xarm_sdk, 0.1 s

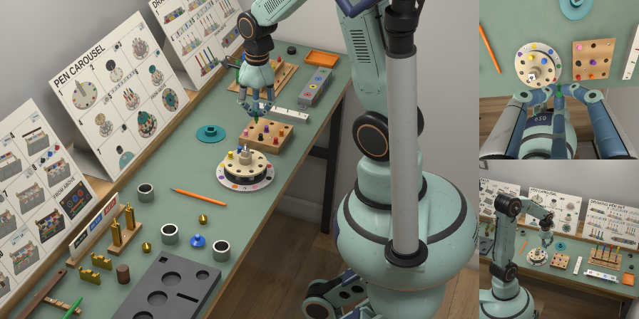R 306 -178 165, 0 -1 -100, -70 -71 1, 7, tips 0 -11 146, 10 6 147, -10 6 146. Base. Camera -34 1311 1187, 20 -77 -61, -97 -25 0
arm.set_servo_cartesian([305.8, -178.2, 164.9, 179.6, -0.3, -44.7])
arm.set_gripper_position(40)
arm.move_thumb(0.0, -11.3, 146.5)
arm.move_index(9.8, 5.7, 146.6)
arm.move_middle(-9.9, 5.7, 145.7)
base.move(0.0, 0.0, 0.0)

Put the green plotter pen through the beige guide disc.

arm.set_servo_cartesian([309.4, -155.5, 127.9, 180.3, -0.1, -47.7])
arm.set_gripper_position(0)
arm.move_thumb(0.0, -2.7, 142.5)
arm.move_index(-1.2, -1.2, 140.5)
arm.move_middle(-1.0, -0.2, 140.1)
base.move(0.0, -0.1, 0.0)
